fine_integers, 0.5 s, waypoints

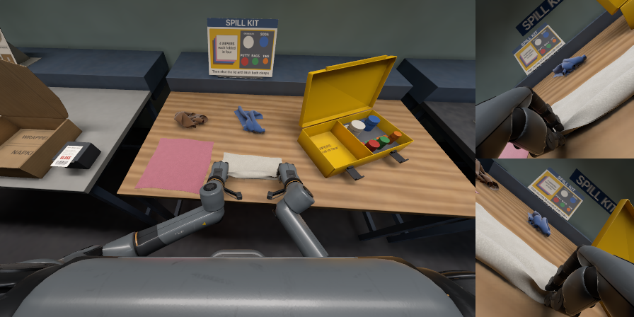R 473 -191 25, 34 -2 -94, 94 -6 34, 1, tips 17 35 124, 24 51 125, 6 54 124, -13 42 58. L 480 60 25, 35 -1 -94, -94 4 -35, 0, tips 17 -37 124, 24 -53 125, 6 -53 125, -14 -43 57. Base. Head 0 55. Camera 122 0 660, 57 0 -82, 0 -100 0
47343,-19058,2469,20933,19646,3456,138,1655,3461,12422,2380,5086,12495,560,5413,12446,-1347,4216,5779,48038,6002,2485,-19887,20725,-3684,0,1692,-3724,12411,2402,-5322,12504,560,-5312,12468,-1351,-4251,5738,0,0,0,14,9614

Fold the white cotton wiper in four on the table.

47276,-19154,3119,20764,19864,3320,6723,1675,294,12277,2688,8745,12481,560,8709,12442,-1339,3986,6710,47944,6109,2941,-19888,20725,-3681,4980,1692,-1324,12411,2642,-8019,12473,560,-8071,12416,-1351,-4051,6638,16,0,2,15,9608
